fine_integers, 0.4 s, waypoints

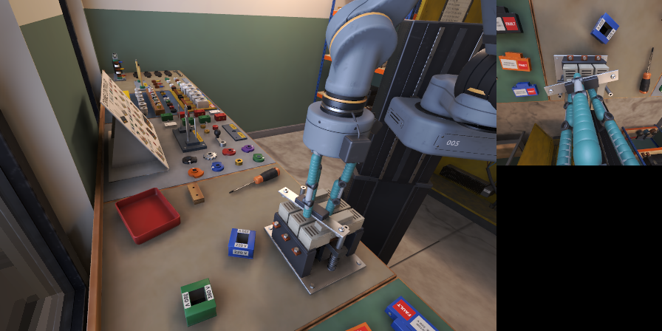R 324 -318 1021, -1 0 -100, -20 -98 0, 36. Base. Camera 712 -408 1345, -83 -11 -54, -16 99 4
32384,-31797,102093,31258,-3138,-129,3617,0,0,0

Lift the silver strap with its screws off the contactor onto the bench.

39528,-37385,101095,31129,3706,21,2233,11,11,-1
